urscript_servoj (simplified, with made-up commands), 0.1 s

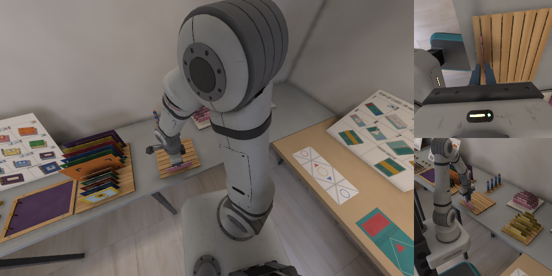R joints -38 13 138 0 30 119, 327 212 885, 0 0 -100, 99 16 0, 10. Torso joints 458. Camera -3 136 1482, 60 -12 -79, -19 -98 0
servoj([-0.6694, 0.2184, 2.4028, 0.0070, 0.5190, 2.0724])
rq_move(231)
set_torso([0.458])

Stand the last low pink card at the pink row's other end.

servoj([-0.6689, 0.2243, 2.4031, 0.0077, 0.5128, 2.0712])
